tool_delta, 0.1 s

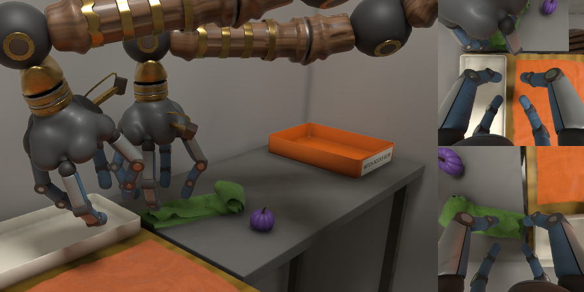R -97 368 847, 8 100 5, -99 8 8, 76, tips 0 -48 178, 48 0 179, 0 47 179, -48 0 179. L -173 323 705, 26 91 33, 96 -27 1, 60, tips 0 40 178, 40 0 179, 0 -40 179, -40 0 179. Base. Camera 430, 1 31 95, 100 -4 0

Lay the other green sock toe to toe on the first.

R500503499500500500501t500501500i500500500m500501500r500500500 L500500500500500500501t500500500i500500500m500500500r500500500 B500500500
